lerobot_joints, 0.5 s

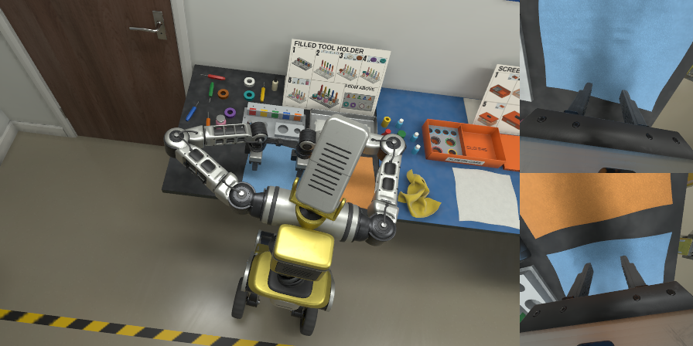R joints 97 6 -97 103 96 -82 0, 338 50 48, 0 0 -100, -99 -11 0, 50. L joints 100 65 -101 133 -89 85 -17, 323 229 48, 1 0 -100, -99 -11 -1, 50. Torso joints 304. Base. Camera -487 112 1387, 49 6 -87, 22 -97 6
{"right_j1.pos": 97.4, "right_j2.pos": 6.4, "right_j3.pos": -97.3, "right_j4.pos": 103.0, "right_j5.pos": 95.6, "right_j6.pos": -82.3, "right_j7.pos": -0.5, "right_grip.pos": 46, "left_j1.pos": 99.9, "left_j2.pos": 65.5, "left_j3.pos": -101.2, "left_j4.pos": 132.7, "left_j5.pos": -89.0, "left_j6.pos": 85.4, "left_j7.pos": -16.7, "left_grip.pos": 46, "t1.pos": 304.3, "forward.pos": 0.0, "left.pos": 0.0, "turn_left.pos": 0.0}

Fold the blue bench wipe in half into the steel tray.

{"right_j1.pos": 94.3, "right_j2.pos": 5.7, "right_j3.pos": -99.8, "right_j4.pos": 102.5, "right_j5.pos": 92.3, "right_j6.pos": -80.0, "right_j7.pos": -0.1, "right_grip.pos": 46, "left_j1.pos": 95.8, "left_j2.pos": 65.6, "left_j3.pos": -103.6, "left_j4.pos": 132.5, "left_j5.pos": -94.1, "left_j6.pos": 82.3, "left_j7.pos": -16.6, "left_grip.pos": 46, "t1.pos": 304.3, "forward.pos": 0.0, "left.pos": 0.0, "turn_left.pos": 0.0}
